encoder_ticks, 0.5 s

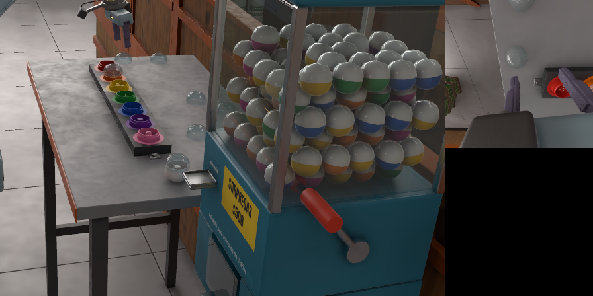R joints -51 62 -9 51 -17 72 15, 554 510 80, 14 2 -99, 19 -98 1, 60. Torso joints 541. Base. Camera 111 -1442 703, 34 83 -43, 94 -34 8
1470,2752,1945,2632,1858,2864,2215,60,541,0,0,2048

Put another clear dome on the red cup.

1469,2852,1947,2452,1831,2949,2167,60,541,0,0,2048
